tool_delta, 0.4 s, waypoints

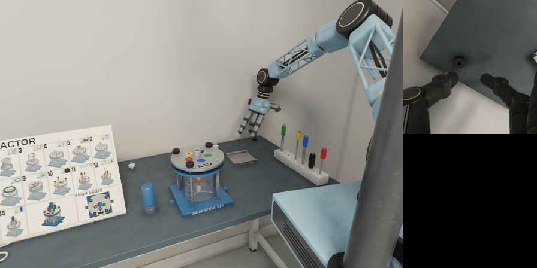R 261 462 1217, -20 98 5, -51 -6 -86, 36, tips 0 -31 176, 30 114 166, 0 28 178, -30 125 157. Base. Camera 535, -1 37 93, 100 4 0

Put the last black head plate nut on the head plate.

R503478505501498501501t500500501i500506495m500500500r500500501 B500500500
